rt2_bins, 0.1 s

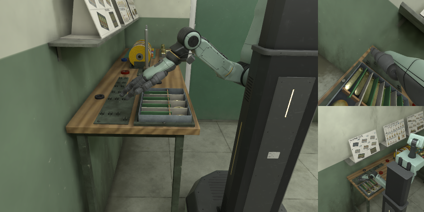R -115 485 72, -3 0 -100, -9 100 0, 30, tips 69 124 88, 30 162 127, 6 184 122, -22 173 116. Base. Camera -880 478 407, 90 -1 -43, 0 -100 2

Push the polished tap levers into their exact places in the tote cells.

0 128 128 128 128 128 128 194 128 128 128 128 128 128 128 128 128 128 128 128 128 128 128
